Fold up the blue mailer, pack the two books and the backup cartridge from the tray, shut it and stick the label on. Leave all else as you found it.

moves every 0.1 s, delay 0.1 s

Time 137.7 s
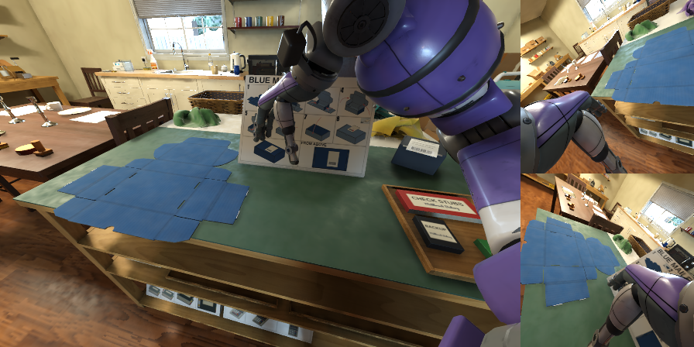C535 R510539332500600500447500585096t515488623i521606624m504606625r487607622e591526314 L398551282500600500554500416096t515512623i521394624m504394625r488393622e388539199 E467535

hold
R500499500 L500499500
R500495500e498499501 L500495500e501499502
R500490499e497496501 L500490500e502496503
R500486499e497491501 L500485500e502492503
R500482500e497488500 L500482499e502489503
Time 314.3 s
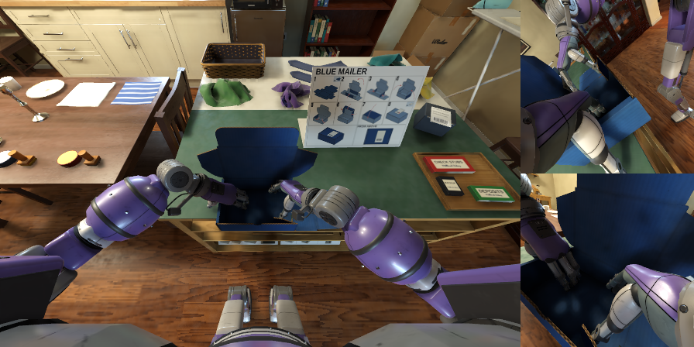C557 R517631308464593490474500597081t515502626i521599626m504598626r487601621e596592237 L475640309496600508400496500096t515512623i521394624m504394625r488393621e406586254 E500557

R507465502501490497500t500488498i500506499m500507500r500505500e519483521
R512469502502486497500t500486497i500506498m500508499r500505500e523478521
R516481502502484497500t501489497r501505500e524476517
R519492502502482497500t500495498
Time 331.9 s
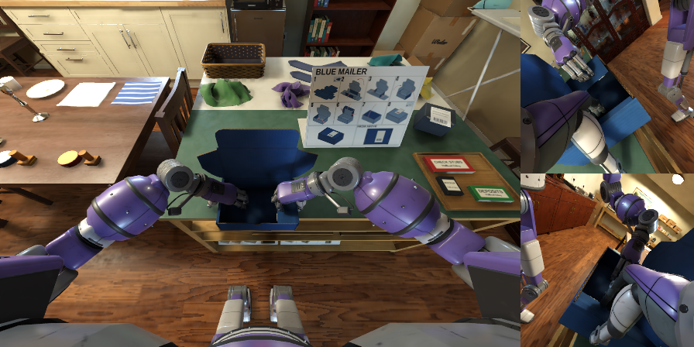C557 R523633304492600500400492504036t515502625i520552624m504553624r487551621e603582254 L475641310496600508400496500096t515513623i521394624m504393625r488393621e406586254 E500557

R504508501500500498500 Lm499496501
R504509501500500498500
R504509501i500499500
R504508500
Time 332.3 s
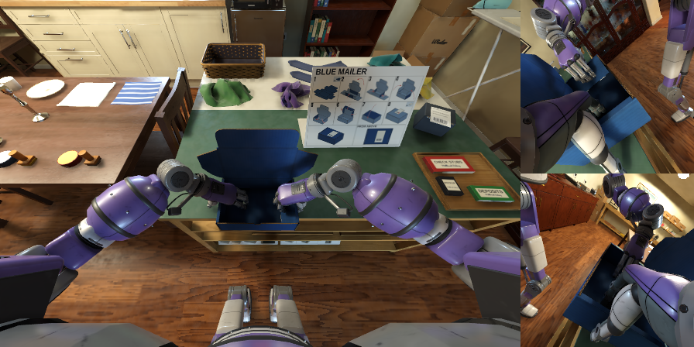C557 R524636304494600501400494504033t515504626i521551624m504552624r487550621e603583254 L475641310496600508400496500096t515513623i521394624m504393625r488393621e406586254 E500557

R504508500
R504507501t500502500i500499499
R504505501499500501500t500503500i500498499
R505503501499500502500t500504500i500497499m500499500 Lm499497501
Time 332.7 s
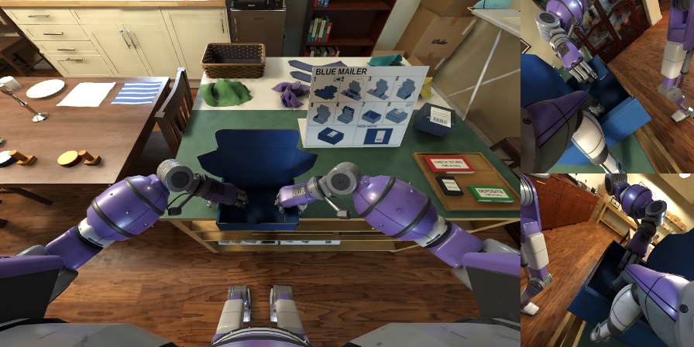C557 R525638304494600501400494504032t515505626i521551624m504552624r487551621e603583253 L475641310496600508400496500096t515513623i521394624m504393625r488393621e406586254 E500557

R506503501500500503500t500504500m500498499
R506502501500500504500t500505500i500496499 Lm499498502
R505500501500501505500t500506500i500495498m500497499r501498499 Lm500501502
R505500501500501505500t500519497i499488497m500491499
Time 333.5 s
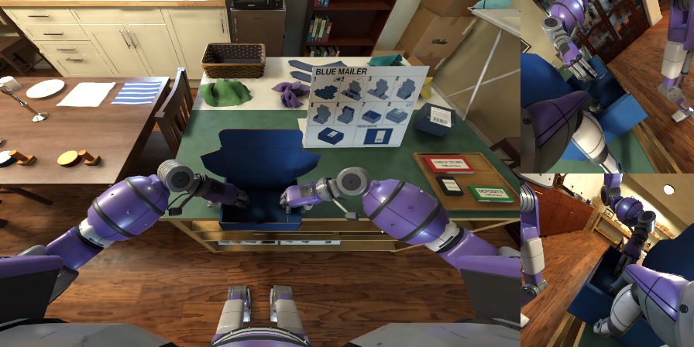C557 R528638304482598501402482504021t516513625i524548625m504549626r488550621e605581249 L476641309496600508400496500096t515513623i521394624m503386624r488393621e406586254 E500557

R504499500500500505500t500522496i494487494 Lm501512503
R504498500500500504500t500524496i493486493 Lm501514503
Rt501525496m499490495 Lm501516503
R502499501t502525495i499484492m499489493 Li501501501m501517504
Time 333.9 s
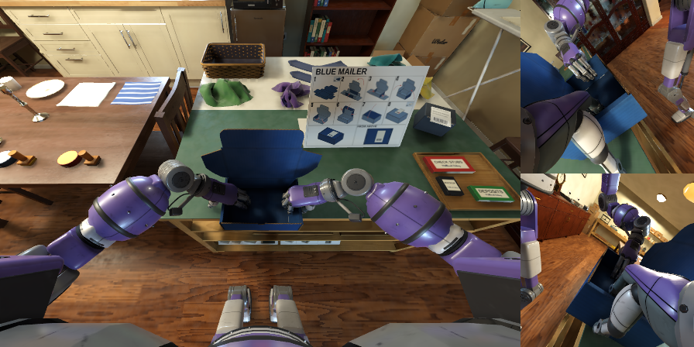C557 R528637304476597501403476504020t515514624i520548625m506549626r488550621e606581248 L476641309496600508400496500096t515513623i521394624m503386624r488393621e406586254 E500557

Lm501518504
Rt503526494i498482491m501487492r500498499 Lm501519504
Rt503527494i498481491 Lm502521504
Lm502522504
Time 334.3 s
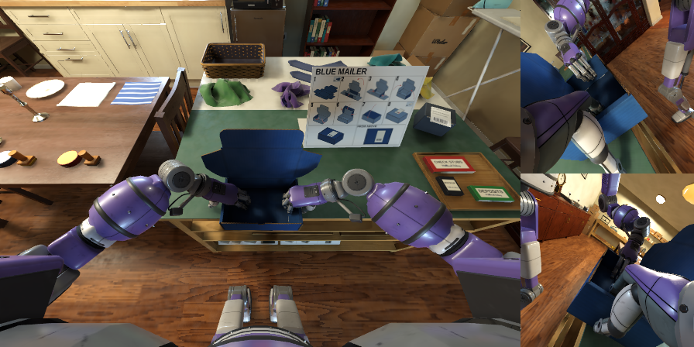C557 R528637304476597501403476504019t515515624i521548625m505549626r488550621e606581248 L476641309496600508400496500096t515513623i521396625m503387624r488393621e406586254 E500557

Rt503529494i498480490m500486492 Lm502523503
Rt503530493m500485491 Li500498499m502524503
Rt503532492i497479489 Lm501524503
Lm501523503
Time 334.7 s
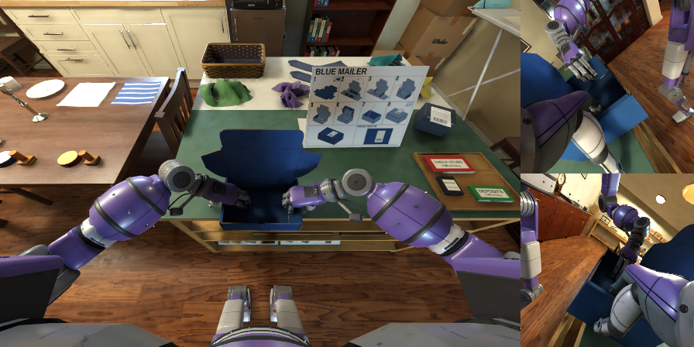C557 R528637304476597501403476504017t515515624i521547624m504547626r488549620e606581248 L476641310496600508400496500096t515512623i521396625m504390624r488393621e406586254 E500557

Li500496499m501523503
hold
hold
R499497501t503527492i498487492r500499500 L495510498i500499500
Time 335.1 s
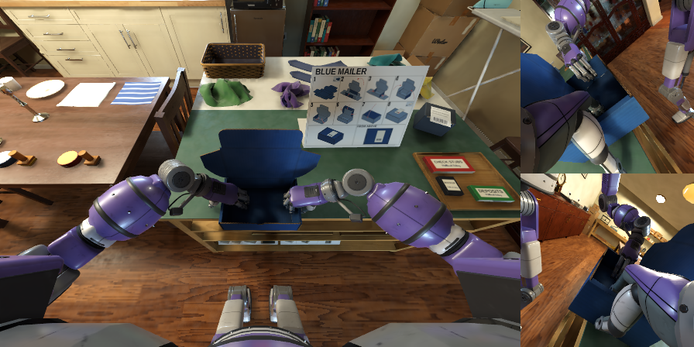C557 R529638304476597501403476504005t516522623i520541622m505542623r488548620e606581248 L476641310496600508400496500096t515512623i521394624m504399625r488393621e406586254 E500557

Li500501500m501513502
R500496501 Lm501512502
Rt503526493i498485492m501491494r500499500 Lm501510502
Lm501508503
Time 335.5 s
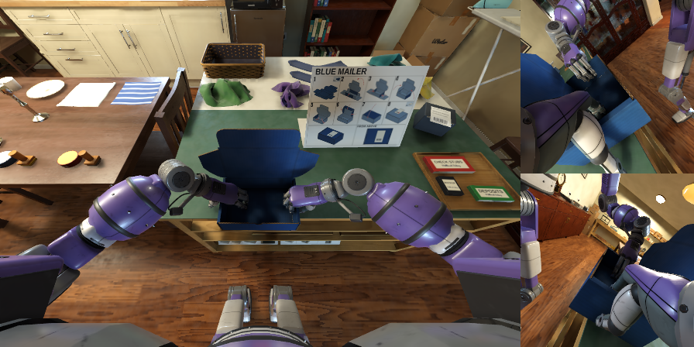C557 R528637304476597501403476504005t516523623i521542623m505543623r488547620e606581248 L476640310496600508400496500096t515512623i521398625m504401625r488393621e406586254 E500557

Rm501490493 Lm501506503
Lm501505503
Lm501504503
Lm501503502
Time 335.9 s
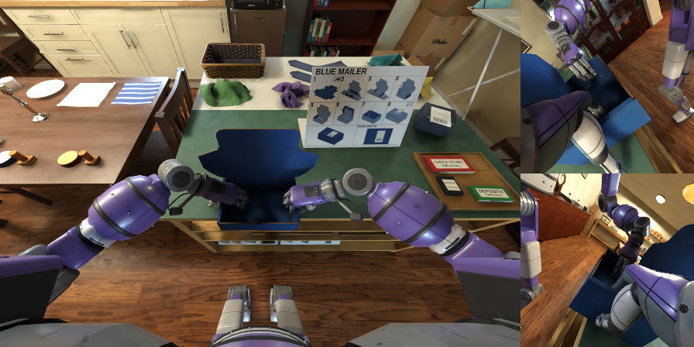C557 R528637304476597501403476504005t516523624i520542623m504543623r488547620e606581248 L476640310496600508400496500096t515512623i521398626m504400626r488393621e406586254 E500557

Lm501502502
Lm501501502
Lm501500502
Lm500499502
Lm500498501
Rm501489492r501499500 Lm500497501
Lm500496501
Lm500496501
Lm500495501
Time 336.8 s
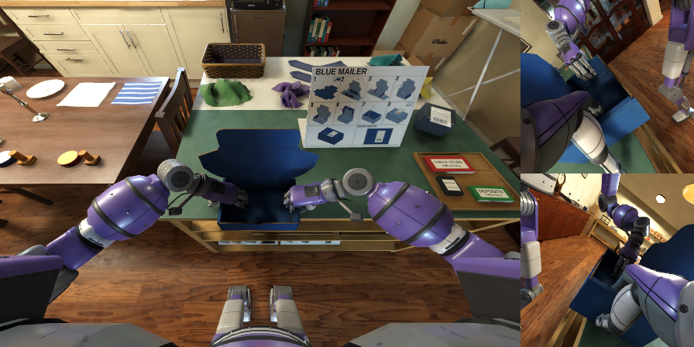C557 R529637304476597501403476504005t516523624i520542623m505543623r489546620e606581248 L475640310496600508400496500096t515512623i521398626m504397625r488393621e406586254 E500557

Lm500494501
Lm500494501
Lm500493501
hold
Lm500492501
Lm499491500
hold
Lm499491500
Lm499491500
Lm499490500
hold
Rt502525493m501489492
Lm499489499
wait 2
Lm499489499
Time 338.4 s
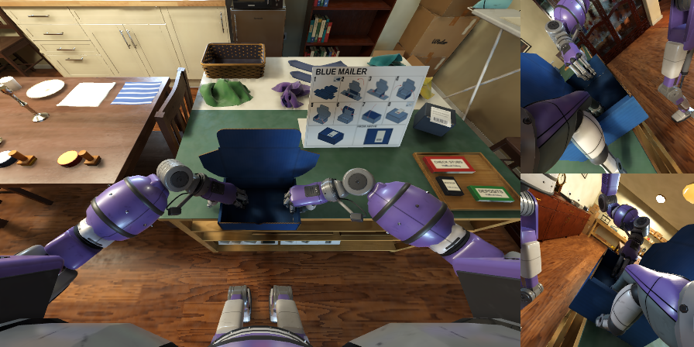C557 R529637304476597501403476504005t516522624i520542622m505542623r489546620e606581248 L475640310496600508400496500096t515512623i521398625m504394625r488393621e406586254 E500557

Li500495498
hold
Li500494498
Li500494498m500490500
Li500496498
Li500499500
R500500501 Li500501500
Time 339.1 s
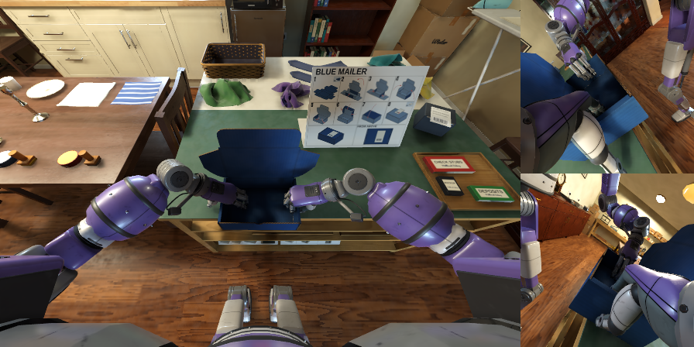C557 R529637304476597501403476504005t516522624i520542622m505542623r489546620e606581248 L475640310496600508400496500096t515512623i521393624m504394626r488393621e406586254 E500557

hold
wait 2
Rt501521495i499489494m501491493
Rt500508499i500496498m500496498
Rt500499500i500501500m500501500 Lm499491498
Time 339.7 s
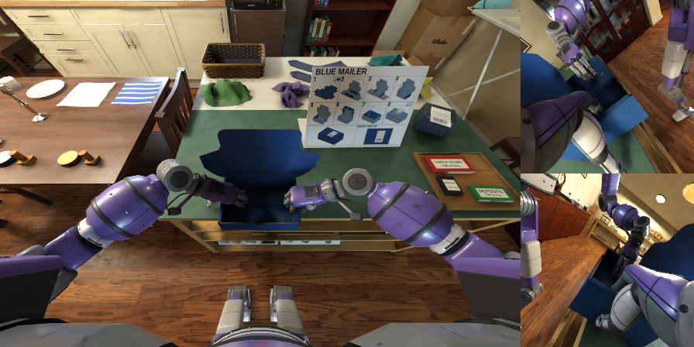C557 R529637304476597501403476504005t515522624i520541622m505542623r489546620e606581248 L475640310496600508400496500096t515513623i521394624m504393626r488393621e406586253 E500557

Rm500502500r500502500
Rt500500499i499502501m501503500r500503500
Rt500500499i500502501m500503500r500504500
R501501500t500498499i500506501m500507500r500507501 Lm500493500
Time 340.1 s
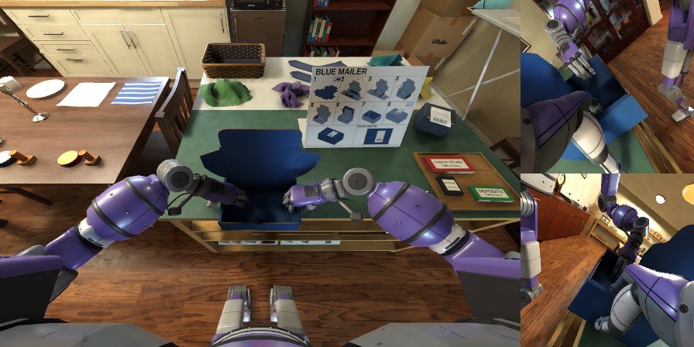C557 R529637304476597501403476504011t515518624i520544623m504544623r489548620e606581248 L475641310495600508400496500096t515513623i521394624m503392624r488393621e406586254 E500557

Rt500495500i500519502m500514501r500513501
Ri501524502m500518502r499517501 Lm501493501
Rt500499501 Lm501494501
Rt500503501i501511500m500512502r499510501
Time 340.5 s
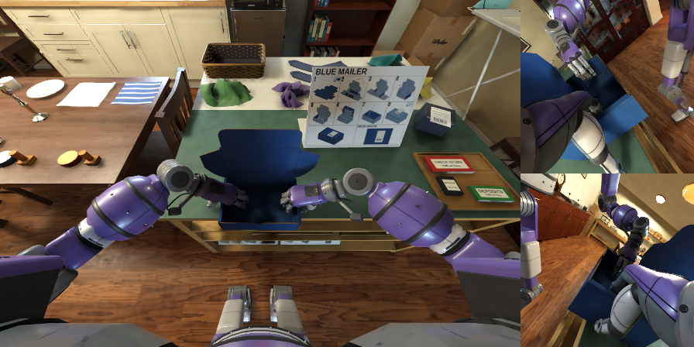C557 R529637304476597501403476504032t515514624i521562625m504560624r488563621e606581248 L475641310496600508400496500096t515513623i521394624m504392625r488393621e406586254 E500557

Rt500506500i500505500
Rt500506500
Rt500505500
R501498501500500499500t500505500 Lm501494501
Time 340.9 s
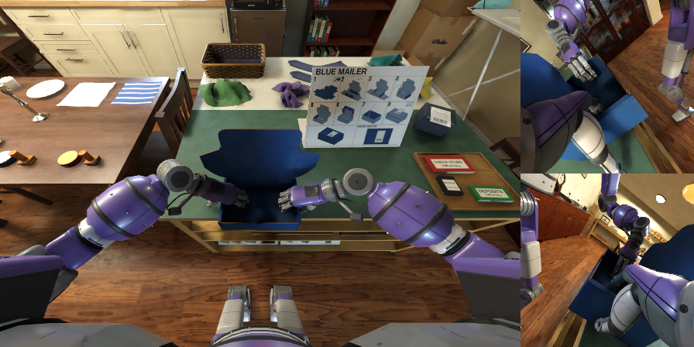C557 R529637304476597501403476504035t515519624i521569625m504569626r488569622e606581248 L475641310496600508400496500096t515513623i521394624m504393625r488393621e406586254 E500557

R504485505500499495500t500505500
R507469510500498491500t500505500
R511463512500498489500 Lm501494500
R514467510499498489500
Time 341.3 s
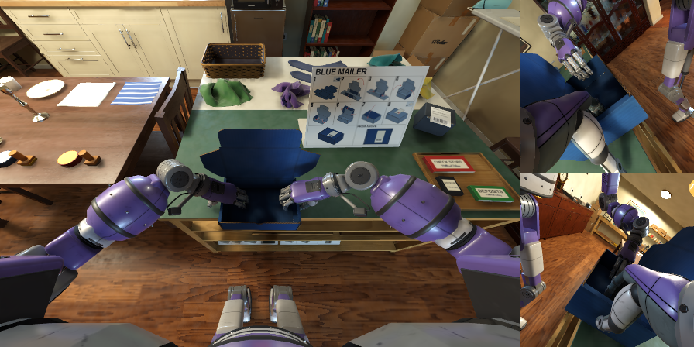C557 R531628306485599501401485503030t515524625i521569625m504569626r488570622e609576253 L475641310496600509400496499096t515513623i521394624m504393626r488393621e406586254 E500557

R515481506
R513496503500499498500 Lm500495500
R508508501
R504512501
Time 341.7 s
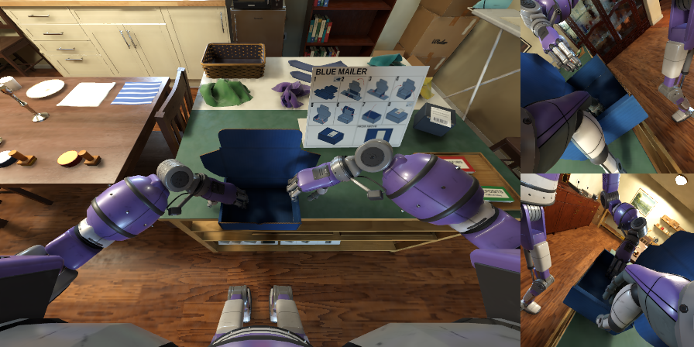C557 R537622308493600500400493501030t515525625i521569625m504569626r488570622e611573254 L475641310496600508400496499096t515513623i521394624m504393625r488393621e406586254 E500557

R501510500 Lm501495500
R501507500 Lm501496500
Rm499502502
Rm499503502
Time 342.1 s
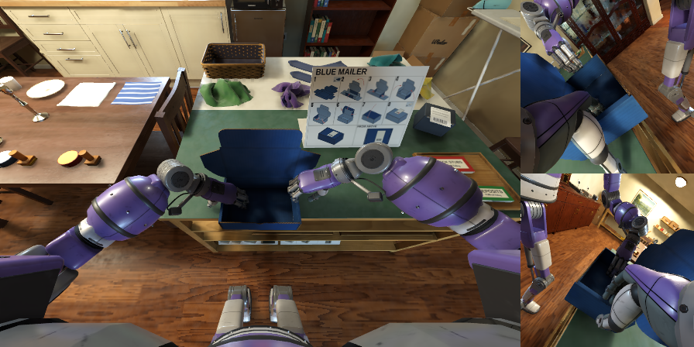C557 R537624308492600501400492501029t515525625i521569625m504567624r488570622e611574254 L475641310496600508400496499096t515513623i521394624m504392625r488393621e406586254 E500557

hold
Rm500504503 Lm501497501
hold
hold
Rm499505504
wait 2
Rm499506504 Lm502497502
hold
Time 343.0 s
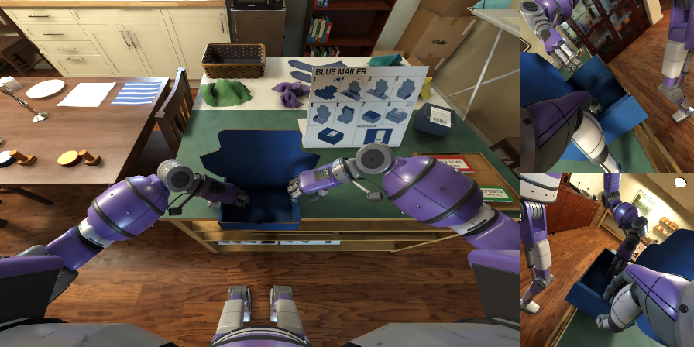C557 R537624308492600501400492501029t515525625i521569625m504568624r488570622e611574254 L475641310496600508400496499096t515513623i521394624m504393625r488393621e406586254 E500557

Rm500507504 Lm502498502
hold
Rm500507504
hold
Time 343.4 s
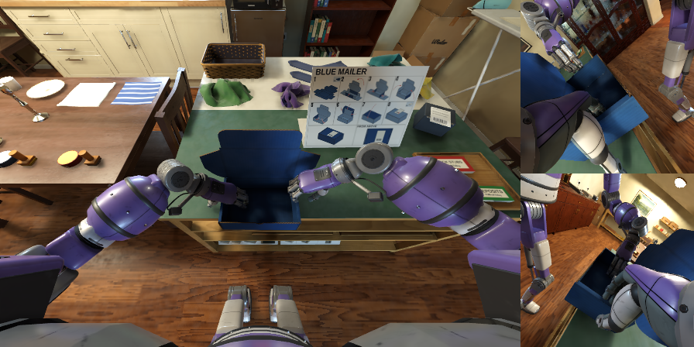C557 R537624308491600501400491501029t515525625i521569625m504568625r488570622e611574254 L475641310496600509400496499096t515513623i521394624m504393626r488393621e406586254 E500557

Rm499507504
hold
Rm499508504
hold
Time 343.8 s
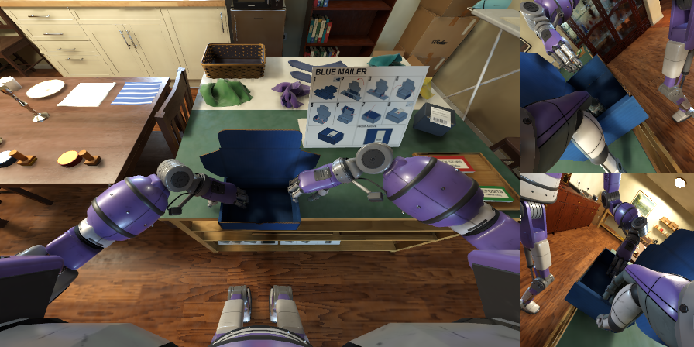C557 R537624308491600501400491501030t515525625i521569625m504569625r488570622e611573254 L475641310496600509400496499096t515513623i521394624m504393626r488393621e406586254 E500557

Lm501497500
hold
Rm499508503
hold
hold
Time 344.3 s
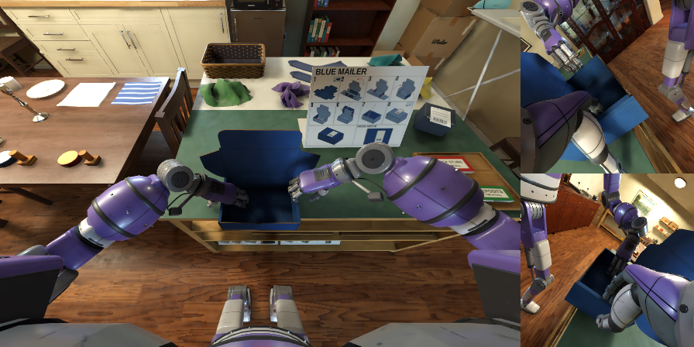C557 R537624308492600501400492501030t515525625i521569625m504569625r488570622e611573254 L475641310496600509400496499096t515513623i521394624m504393625r488393621e406586254 E500557

hold
Rm499508503
Lm502498501
hold
hold
hold
Lm502498502
Rm499508504
hold
hold
Lm501498501
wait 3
Rm499509504
hold
hold
R499500501501500498500 L498501498499501505500
R498491502504500497500 L496489499501501504500
R494489503510501497500m500508502 L492482503506501502500
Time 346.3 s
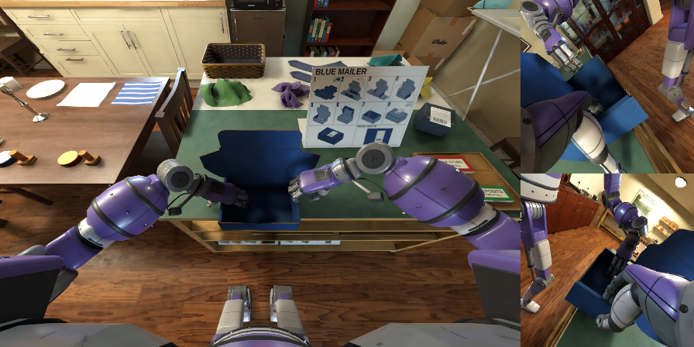C557 R537623308493600502400493500032t515525625i521569625m503575628r488570622e611573254 L475640309494599508400494500096t515513623i521394624m504392626r488393621e404585253 E500557

R491493504515501497500m501495497 L486483507512501499500m500501499
R490500503517501497500m501492497 L483488508515501497500m499502499
R490502504518501497500m500493497 L482489509516501496500
R493511506515500497500 L483493513513501497500
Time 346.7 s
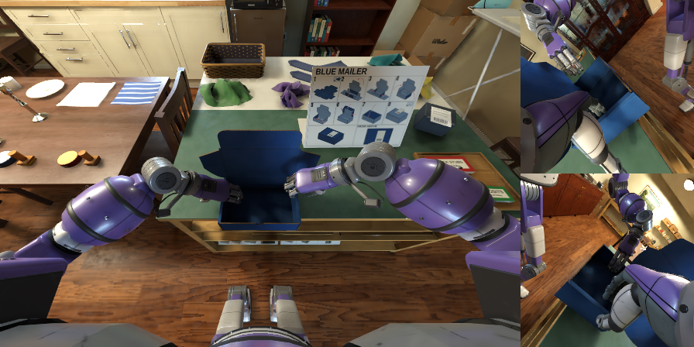C557 R533620311498596527400498501030t515525625i521569625m504571626r488570622e612573251 L468632314498596529400498500096t515513623i521394624m504393626r488393621e397580248 E500557

R496523508511500498500 L484499517509501498500
R501528513506500499500 L489502514505501499500
R506526516503500500500 L495502507
R512516517 L505501504
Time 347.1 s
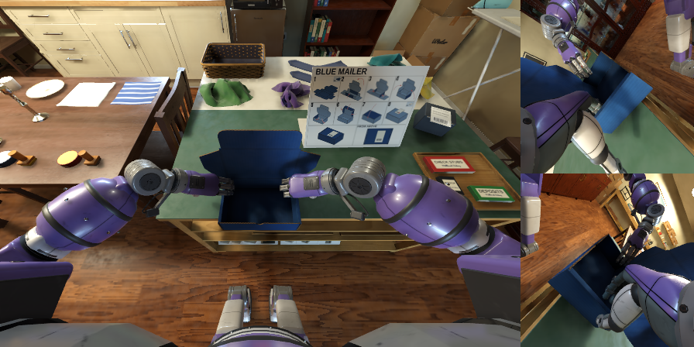C557 R533629316500593537400500501030t515525625i521569625m504570625r488570622e609577249 L464631319500593538400500501096t515513623i521394624m504393625r488393621e395577247 E500557

R516507513 L513501507
R523502514 L522501512
R531501518 L531501517
R536500521 L536501520
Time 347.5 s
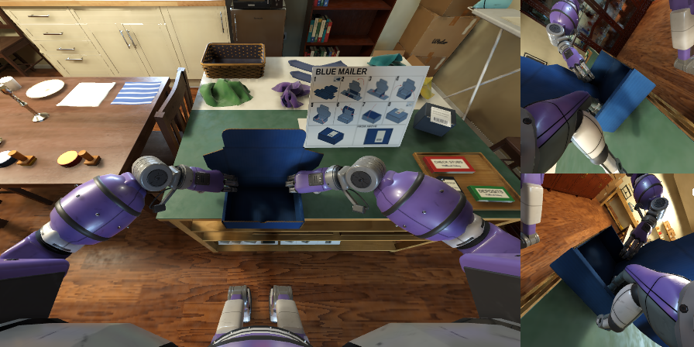C557 R541631322500593538400500501030t515525625i521570625m504570625r488570622e612574251 L471631323500593538400500501096t515513623i521394624m504393625r488393621e402583253 E500557

R536501521 L536501521
R537501521 L537500521
R536501521 L537500521
R536501521 L536500521
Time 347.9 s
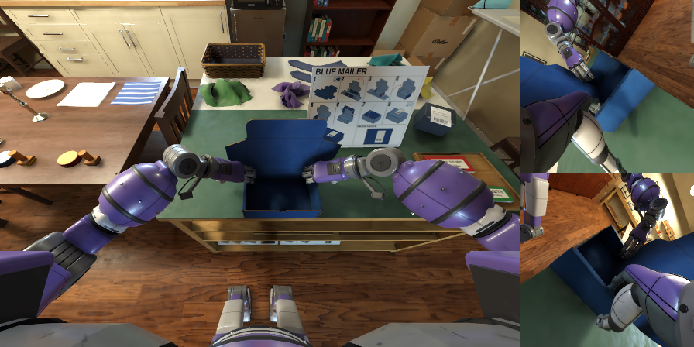C557 R558631332500593537400500501030t515525625i521570625m504570625r488570622e614570252 L488631333500593537400500501096t515513623i521394624m504393625r488393621e415589263 E500557

R537500522 L536500521
R536501521 L536500521
R536501521 L537500521
R535501520 L535500521
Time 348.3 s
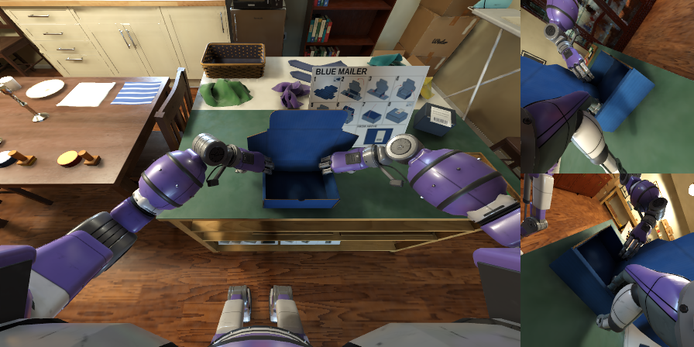C557 R572631340500593537400499501030t515525625i521570625m504570625r488570622e612570257 L502631341500593537400500501096t515513623i521394624m504393625r488393621e430591274 E500557

R536500521 L535500520
R536501521 L535500520
R536501521 L536500521
R529501518 L530500517
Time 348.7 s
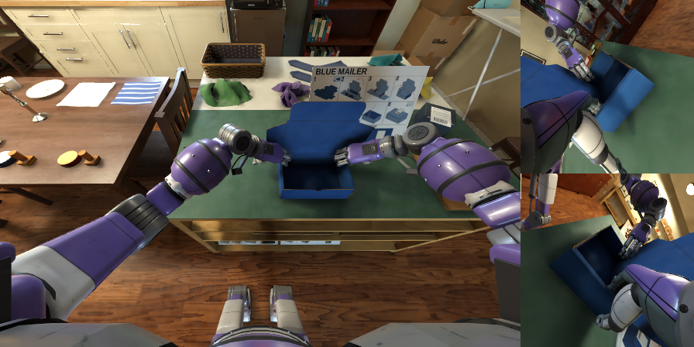C557 R588632349500593537400499501030t515525625i521570625m504570625r488570622e609570265 L517631350500593537400500501096t515513623i521394624m504393625r488393621e445588283 E500557

R520500512 L521500512
R511500506 L511501506
R504500502 L504500502
hold
